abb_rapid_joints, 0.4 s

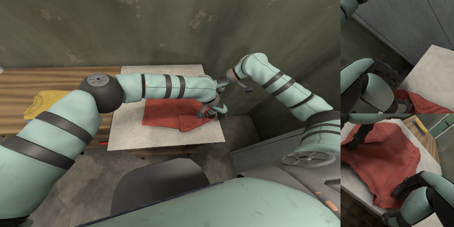R joints 25 70 -14 104 123 -85 -28, 443 -327 26, -1 -3 -100, 27 96 -3, 36, tips 13 15 104, 18 63 105, 4 64 105. L joints 99 -5 -86 67 115 -47 -12, 326 -289 26, -1 -3 -100, 30 95 -3, 36, tips 13 -15 104, 18 -64 105, 3 -64 105. Torso joints 203. Base. Head -14 52. Camera 153 -21 485, 45 -15 -88, -24 -97 4
T_ROB_R: MoveAbsJ [24.5,70.1,-14.3,104.0,123.1,-85.3,-28.0], vmax, fine, tool0;
T_ROB_R: g_MoveTo 35.7;
T_ROB_R: Set_thumb [12.8,15.2,104.5];
T_ROB_R: Set_index [17.9,63.3,105.3];
T_ROB_R: Set_middle [3.7,63.7,104.9];
T_ROB_L: MoveAbsJ [99.2,-5.0,-85.9,66.7,114.6,-46.5,-11.8], vmax, fine, tool0;
T_ROB_L: g_MoveTo 35.7;
T_ROB_L: Set_thumb [13.0,-15.3,104.3];
T_ROB_L: Set_index [17.8,-63.6,105.3];
T_ROB_L: Set_middle [3.2,-63.5,105.2];
Set_torso [203.0];
Set_base [0.0,0.0,0.0];
Set_head [-13.9,52.0];

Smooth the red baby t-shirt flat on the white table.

T_ROB_R: MoveAbsJ [24.8,70.8,-14.0,104.1,124.0,-85.7,-27.7], vmax, fine, tool0;
T_ROB_R: g_MoveTo 36.1;
T_ROB_R: Set_thumb [12.7,15.3,104.5];
T_ROB_R: Set_index [17.3,63.3,104.8];
T_ROB_R: Set_middle [3.7,63.9,104.9];
T_ROB_L: MoveAbsJ [100.2,-5.4,-85.6,64.8,117.3,-47.2,-13.7], vmax, fine, tool0;
T_ROB_L: g_MoveTo 35.9;
T_ROB_L: Set_thumb [12.9,-14.9,104.0];
T_ROB_L: Set_index [17.4,-63.5,104.8];
T_ROB_L: Set_middle [3.7,-64.1,105.0];
Set_base [0.0,-0.3,0.0];
Set_head [-13.9,51.9];
